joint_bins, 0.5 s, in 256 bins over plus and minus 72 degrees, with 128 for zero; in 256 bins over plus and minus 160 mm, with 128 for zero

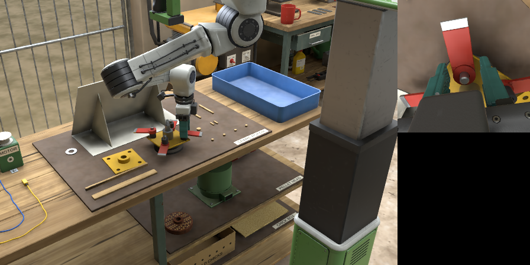R joints -75 74 124 129 -55 -75 71, 565 36 84, 1 0 -100, -71 71 0, 44. Torso joints 581. Base. Camera -596 872 903, 68 -53 -50, -62 -79 -1

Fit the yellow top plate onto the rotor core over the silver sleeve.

126 135 118 136 117 123 124 162 128 128 128 128
